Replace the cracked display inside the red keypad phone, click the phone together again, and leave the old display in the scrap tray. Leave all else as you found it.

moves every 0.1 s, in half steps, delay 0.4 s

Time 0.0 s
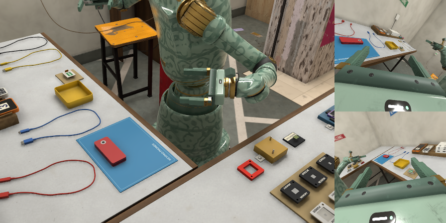C537 R428624584501507400400510499110e443656699 L515642473401507514512474596110e596656531

hold
B501504505
B502513516
B503525532
B503537548
B504546560
L502500498 B505554569
B505556572
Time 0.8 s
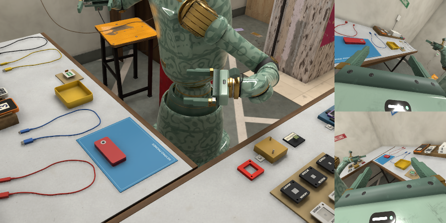C537 R429624578504507400401510496110e442656696 L519641470401507511509475596110e597656530

B504556572
B504552568
B504545558
B504535545
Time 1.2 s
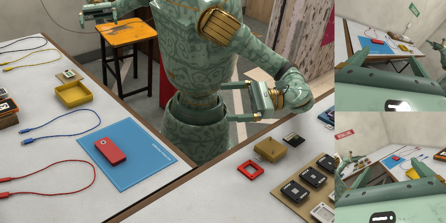C537 R442624539522507403403510479110e434656661 L549642449400507493491474596110e614656523

B503524530
B501511514
hold
hold
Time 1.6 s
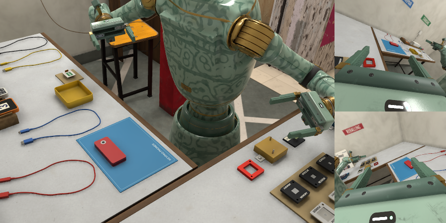C537 R462624503539507408408510461110e431656619 L585642434403507475474474593110e635656519

hold
R502498498
hold
hold
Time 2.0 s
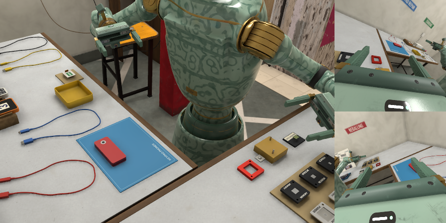C537 R467624496543507410410510458110e433656607 L592642432404507471470474592110e642656518

hold
hold
hold
L498498500500502500500
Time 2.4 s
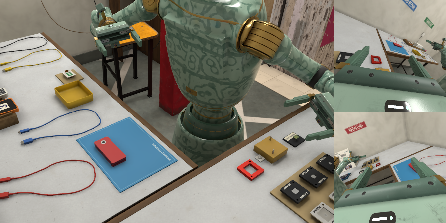C537 R467623496543507410410510458110e432656608 L592642432405507471470474592110e641656518

L492496497498508502500
L485494493496514501500e517486470
L479492490495518503500e523478459
L474490488493524503500e525476445
L470488485493528505500e525474433
L464488482493532505500e525468423
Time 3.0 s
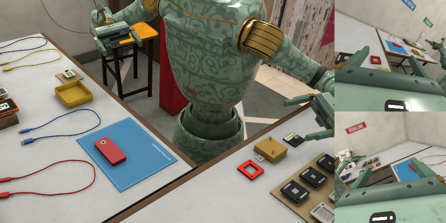C537 R467623496543507410410510458110e432656608 L591641432404506473473475593110e642656517

L459488481493534507500e523460413
L453488480493536507500e517454399
L447490477495536507500e509450394
L443492474497536508500e500446391
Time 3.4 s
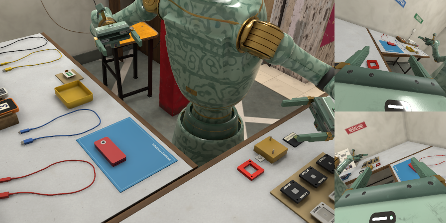C537 R467624496543507410410510458110e432656608 L585639428400503493492479598110e648650502

L439496474499534508500e489440385
L438498473499532508500e477438385
L434502471499530508500e464438387
L430506472499526506500e451442391
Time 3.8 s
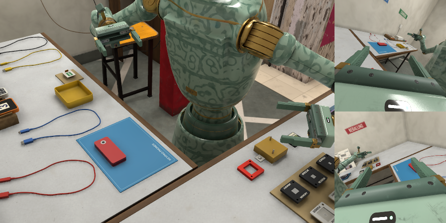C537 R467624496543507410410510458110e432656608 L576637425401499516516484597110e651642486

L428510472497522504500e440440395
L427512474496518501500e433442404
L429516478496516501500e425450415
L428516480496514501500e421456426
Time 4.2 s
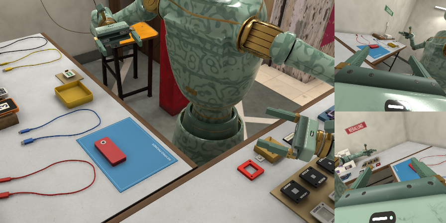C537 R467623496543507410410510458110e433656608 L563636419408494540540487591110e646630462

L430516482494512501500e418460434
L436518485492508501500e418466444
L439516488490506500500e426470457
L447514491490506498500e433476466
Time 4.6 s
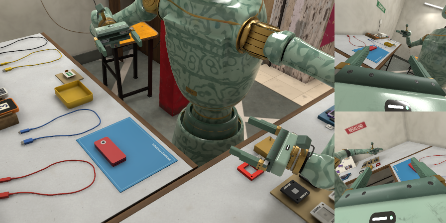C537 R467624496543507410410510458110e432656607 L548639413416493553554490584110e632618441

L454514494490506498500e439482474
L462510496492504501500e452488482
L470506497494502501500e462492486
L482504499496502499500e475494492
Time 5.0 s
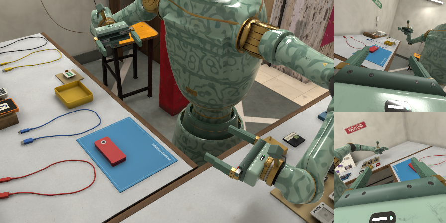C537 R467624496543507410410510458110e432656608 L534642410420495560560495580110e615610429

L490502500e485494495
hold
hold
hold
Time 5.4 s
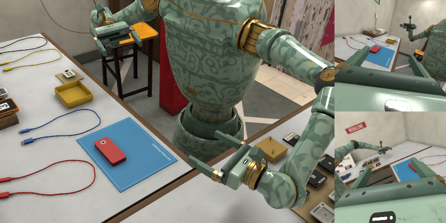C537 R467624496543507410410510458110e432656608 L525644409423500563563500577110e603607424

hold
hold
hold
hold
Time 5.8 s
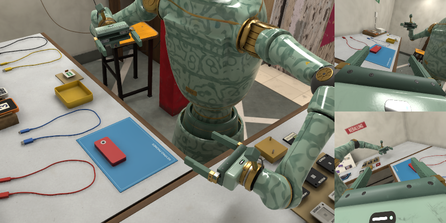C537 R467623496543507410410510458110e432656608 L524644409423500564564500577110e602607424

R498508488505498505460
R495518471511496508460
R492530450518492513460
R490540438521490518500
R489544429525488520500
R487544429525490520500
R486544427527490523500
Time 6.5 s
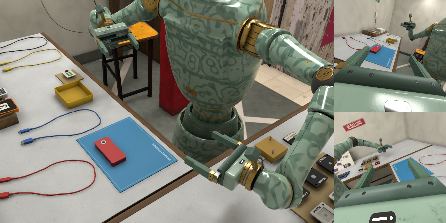C537 R466625493544511411410509457077e431656604 L524644409423500563563500577110e602607424

R486546427527488523500
R486546429527488523500
R485544431527490521500
R485544431525490520500
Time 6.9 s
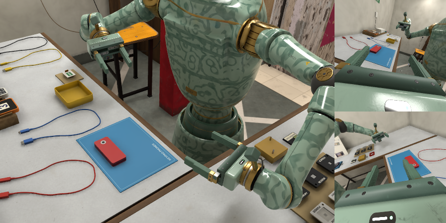C537 R464634479548531418413505451068e425651587 L524644409423500563563500577110e602607424

R486544429525490522500
R486546427527490523500
R490548427525490520500
R506554430518492515500
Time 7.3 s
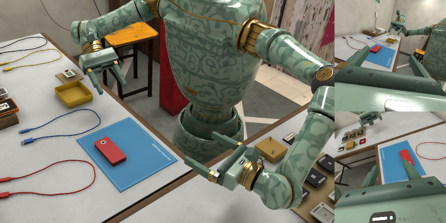C537 R461645462548556432418502443068e423641563 L524644409423500563563500577110e602607424

R521556435509496510500
R526548452503498505500 L502498502
R523534469
R512518486
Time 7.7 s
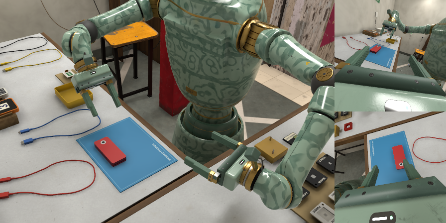C537 R459654449544572446422501438068e427633548 L524644408423500563563500577110e602607424

R505506495498502500500
hold
hold
hold
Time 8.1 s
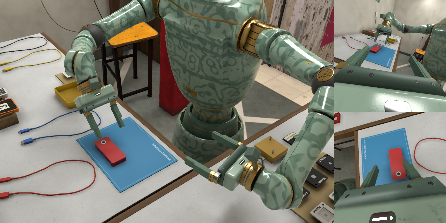C537 R463664438542576451424500436068e435634537 L524644409423500563563500577110e602607424

hold
hold
R502498502
hold
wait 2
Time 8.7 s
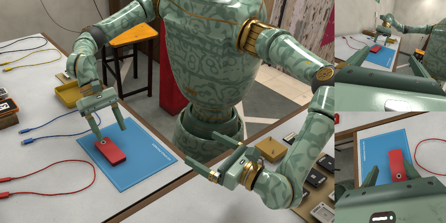C537 R464665438542576450423500436068e435634537 L524644409423500563563500577110e602607424

R493512495500502500500
R486528486
R489538480500504500500
R495540479
R501532482500502500500
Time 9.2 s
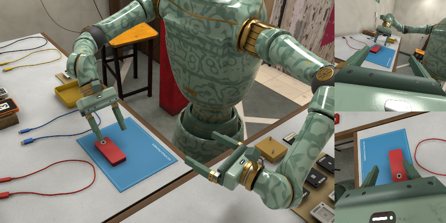C537 R464664438542576450423500436068e435634537 L524644409423500563563500577110e602607424

R506524487
R505512493
hold
hold
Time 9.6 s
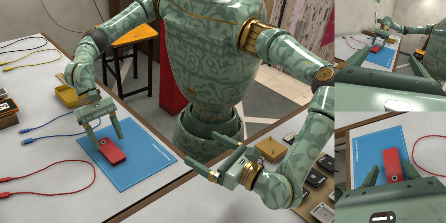C537 R461672434541576449422500438068e437637535 L524644409423500563563500577110e602607424

hold
hold
R502498502500500500460 L500498500500500500460
R502498502500500500460
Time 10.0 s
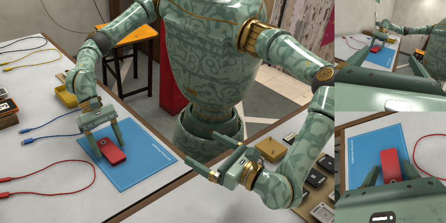C537 R462675432541576449422500438068e440638533 L524644409423500563563500577110e602607424

R500498502500500500460
R500500500500500500490 L502500502
R500490500500500500490
R500474500500500500490
R510456500 L495500503
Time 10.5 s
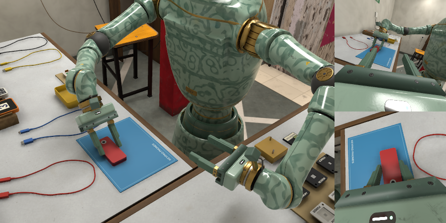C537 R462675432541576449422500438047e440638533 L524644408423500563563500577070e602607424

R524440500500496500500 L484504510
R547434498500490500500 L475508516
R566440493500486500500 L473510518
R581446491500484500500 L473510518
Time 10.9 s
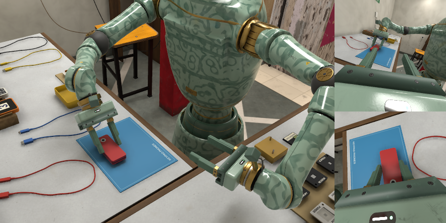C537 R463670432541576449422500438047e439636532 L524645409423500563563500577070e602607424

R584446492500484500500e530478466 L473510518
R582448495500484498500 L472510520
R576450494498484498500 L470510519
R564456494498486500500 L470510519
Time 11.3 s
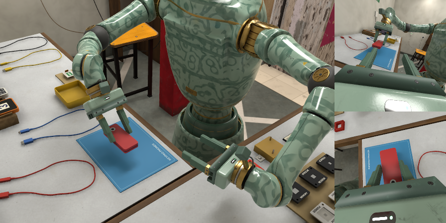C537 R473659431544576452426500433047e440630529 L519646411423500564564500577070e600607423

R547468496500490500500 L471510517
R529482499 L473510518
R510492500 L475510516
L480508511
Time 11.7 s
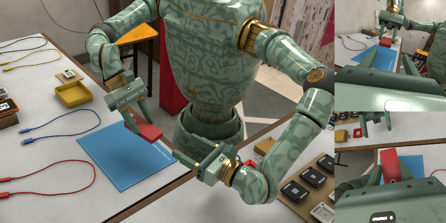C537 R489649429550575457434501425047e446625523 L513649415423500564564500577070e597607422

hold
hold
L502498502
hold
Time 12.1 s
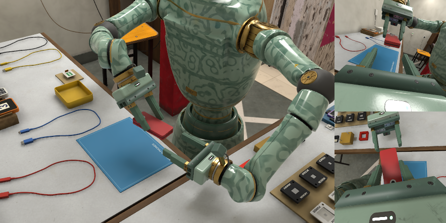C537 R494646429551576459437501423047e450622520 L507651418423500564564500577070e593608422

hold
hold
R502498502 L488492514498500500500
L473488528
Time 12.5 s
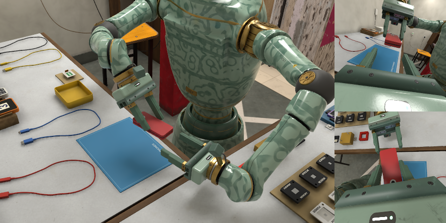C537 R494646429551576459437501423047e450622520 L506651419423500564564500577070e592608421

L461488540
L456492543500502498500
L454496543
L455498541
L460500536
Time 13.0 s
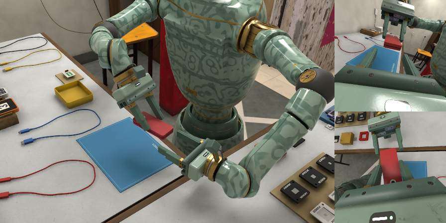C537 R495646429551576459437501423047e450622520 L503650422423500564564501577070e591606421

L467498529
L481498517
hold
hold
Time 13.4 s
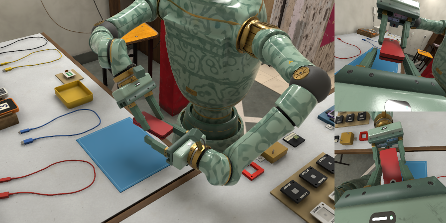C537 R494646429551576459437501423047e450622520 L494650430423501564564500577070e587605421

hold
hold
L500496500
L500494498500498500500
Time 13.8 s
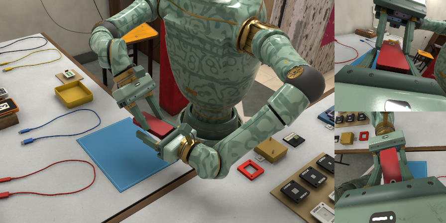C537 R495646429551576459437501423047e450622520 L489649434423501564564500577070e584605421

hold
hold
L502498500
hold
L502498500500500500460
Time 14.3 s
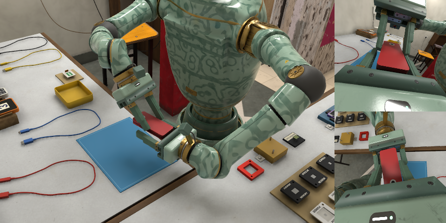C537 R495646429551576459437501423047e450622520 L489649433423501564564500577070e585605421

L500498502500500500460
L500498502500500500460
L500498502500500500490
L500500502500500500490
R500492500 L500500502500500500490
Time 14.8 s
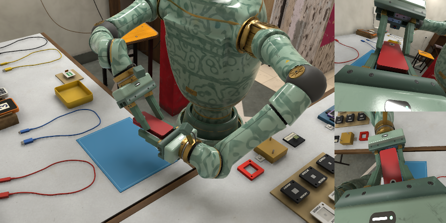C537 R495646429551576459437501423047e450622520 L490649433423501564564500577047e585605421

R500484500
R502476500
R502472500
R502464500
R500468502
R500470502
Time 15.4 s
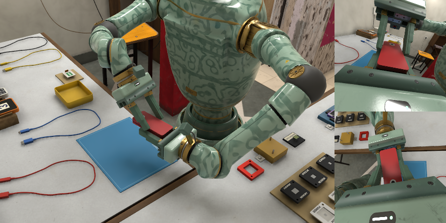C537 R494645429551576460437501423047e450621519 L489648433423500564564500577048e585605421

R500474502
R500482502
hold
L502498500
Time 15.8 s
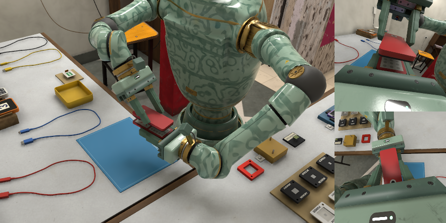C537 R494640429551576459437501423047e450618519 L489649433423501564564500577048e585605421

hold
hold
hold
R489500516500502500500
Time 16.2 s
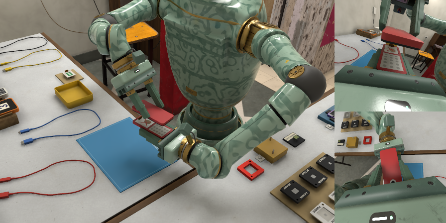C537 R494636429551576459437501423047e450616519 L489649433423501564564500577048e585605421

R474500532500506500500
R457502554498510500500
R446502568500514500500
R438506579500516500500 L500498502
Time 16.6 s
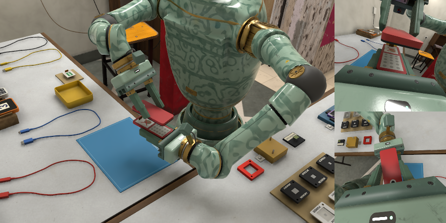C537 R494636429551576459437501423047e450616519 L489649433423501564564500577048e585605421

R436510579500516500500e436530579
R441532573502516500500e449540577
R451558561502514500500
R469582539
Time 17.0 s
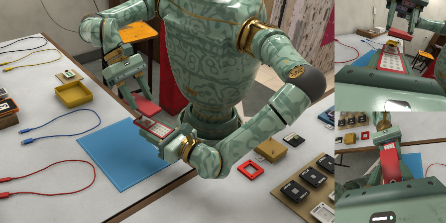C537 R485637440547575454430500429047e439619528 L489649433423501564564500577048e585605421

R487596518500504500500
R497604506
R500602502
R500588502
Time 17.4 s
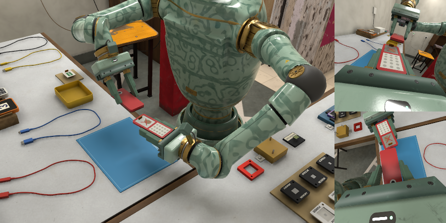C537 R473645454542575449423500436047e428627544 L489649433423501564564500577048e585605421

R502568500
R502546500
R502532500
R500516502
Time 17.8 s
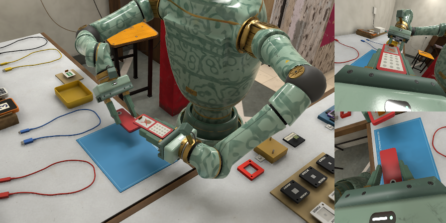C537 R472669455542575449422500437047e428642551 L489649433423501564564500577048e585605421

hold
hold
R500498500500500500521
hold
